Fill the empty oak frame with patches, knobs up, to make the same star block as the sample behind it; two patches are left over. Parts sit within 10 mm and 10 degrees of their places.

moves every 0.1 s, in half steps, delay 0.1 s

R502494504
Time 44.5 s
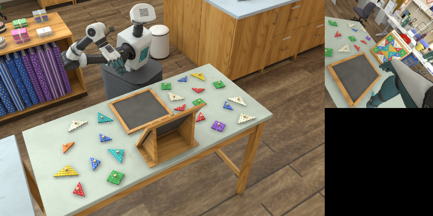C543 R436726575500600500579500438096t515488623i521606624m504606625r487607622l472604602e363733610

R500492504e501504492
R498484504e501498492
R498472504e499488490
R498462506498500498500e497476490
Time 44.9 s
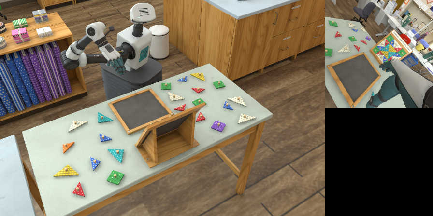C543 R436725575500600500579500438096t515488623i521606624m504606625r487607622l472604602e363733611

R500454506e496464496
R502448506e491444511
R500440504e488422527
R502444504e489430519
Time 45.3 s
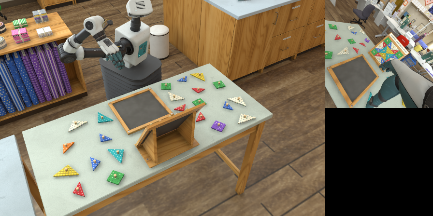C543 R435715576501600500579499438096t515488623i521606624m504606625r487607622l472604602e361723613

R502450502e494448502
R502454502e495460492
R502454502e496458494
R504452502e494452500
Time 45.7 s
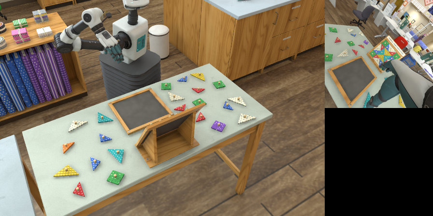C543 R435706576501600500579499439096t515488623i521606624m504606625r487607622l472604602e359709617

R504454502e496458494
R504454502e496456496
R504454502e496458496
R502452502e496452500
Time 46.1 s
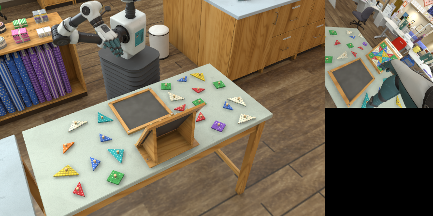C543 R435697576501600500579499438096t515488623i521606624m504606625r487607622l472604602e357697619

R502454502e496456498
R504456502e496460496
R504454502e496454500
R504456500e498456498
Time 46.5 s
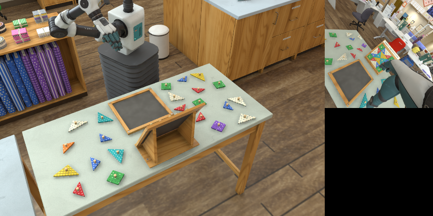C543 R435688576501600500579499438096t515488623i521606624m504606625r487607622l472604602e356686621

R504458500e498458496
R506460502e498462496
R504456502e498456500
R504458502e498460496
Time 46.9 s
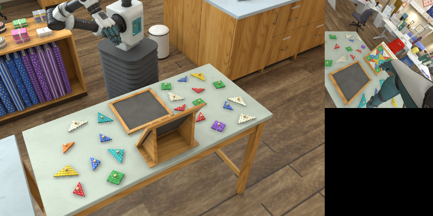C543 R435680576501600500579499439096t515488623i521606624m504606625r487607622l472604602e356675622

R504458502e498462496
R506460500e500462494
R506460500e500464494
R506460500500500502500e500464494
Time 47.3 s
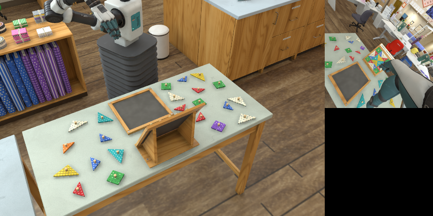C543 R435672576501600500579499438096t515488623i521606624m504606625r487607622l472604602e355665624

R506458500e499460492
R504456500e497464490
R506460502e497474484
R506468502e498492470
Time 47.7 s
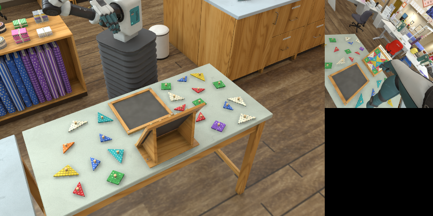C543 R436664575500600500579500438096t515488623i521606624m504606625r487607622l472604602e355655624

R506478500e498500474
R506488500e501504484
hold
R504494502
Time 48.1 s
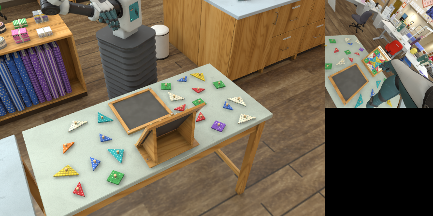C543 R436661575500600500579500439096t515488623i521606624m504606625r487607622l472604602e355653621

hold
hold
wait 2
Ri499500500m500490500r500497501
Ri497500500m500466493r500476499l501488505
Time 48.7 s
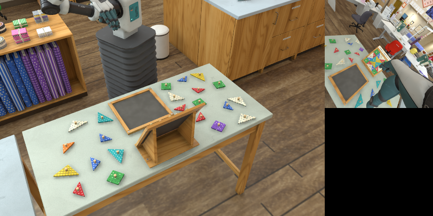C543 R436661575500600500579500438096t515488623i521606624m504606625r487607622l472604602e355652622

Ri495500500m501445471r501442481l505457504
Ri495500500m502451457r502440455l507437480
Rm502473462r502462451l505450456
Rm501492480r501489467l503478458
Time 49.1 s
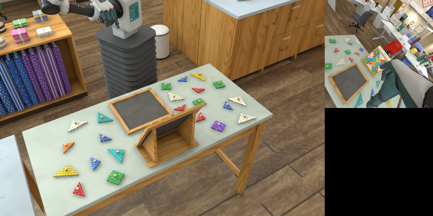C543 R436661575500600500579500438075t515488623i517605624m505552599r488550603l476560605e355652622

Rm501497492r501499488
Rm500500494
Rr501500498l501500498
Rr500500498l500500498
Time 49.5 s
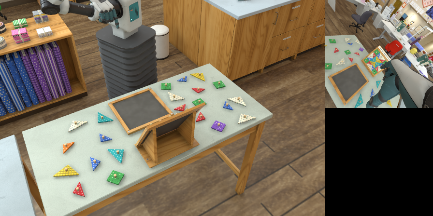C543 R436661575500600500579500438072t515488623i515605624m506543577r490539570l479538563e355652622

R506496500r500500498l500500498
R510500497r500500498
R517506491500502500500l500500499
R527514484498502502500
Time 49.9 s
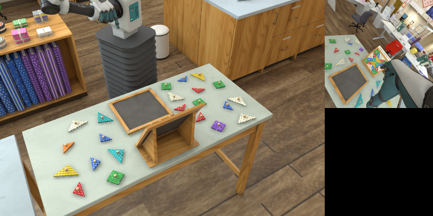C543 R436661575500600500579500438072t515488623i515605624m506544574r490539568l479538561e355652621

R537522479496502502500r500501499l500501499
R544532475496502502500
R552540472494502502500
R560550472494502504500
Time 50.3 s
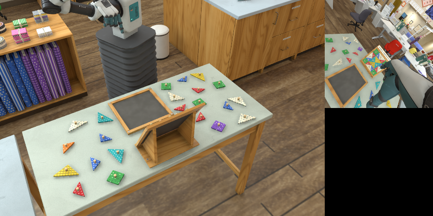C543 R442666571499600498578500437072t515488623i515605624m506544574r490540566l479539560e358651619

R564560474494500504500
R567566477494496502500
R571576483494492500500
R572584491496490500500
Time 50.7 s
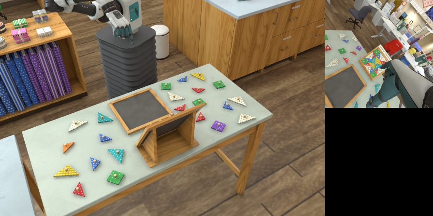C543 R454679565496600494578500438072t515488623i515605624m506544574r490540566l479539560e364647614

R568588501498488500500
R567590511498484498500
R562590522500480498500
R556590530500478498500
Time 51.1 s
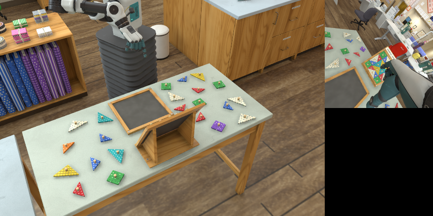C543 R468697565496600492583499445072t515488623i515605624m506544574r490540566l479539560e372647607

R551586537502476498500
R543578543504476498500
R535570548506478498500
R527562546506480498500
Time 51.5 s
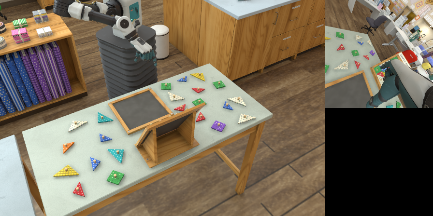C543 R478716572498600494591499460072t515488623i515605624m506544574r490540566l479539560e380648601

R521554545506482498500
R515542539506486498500
R510530533506490498500
R508518524504492500500
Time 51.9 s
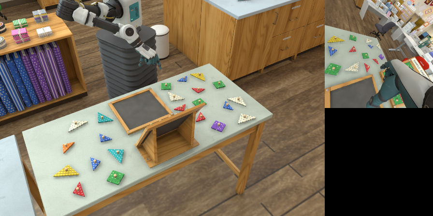C543 R482728581500600498596500472072t515488623i515605624m506544574r490540566l479539560e384651597

R505508512502496500500
R504500506
hold
hold
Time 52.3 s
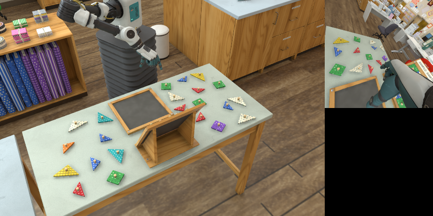C543 R483731584500600500597500475072t515488623i515605624m506544574r490540566l479539560e385652597

hold
hold
hold
R504494504
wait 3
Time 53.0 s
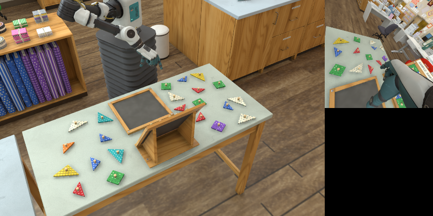C543 R483731584500600500597500475072t515488623i515605624m506544574r490540566l479539560e385651597

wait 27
R502498502
R502496498
R502496494500502498500
R499494490498502496500
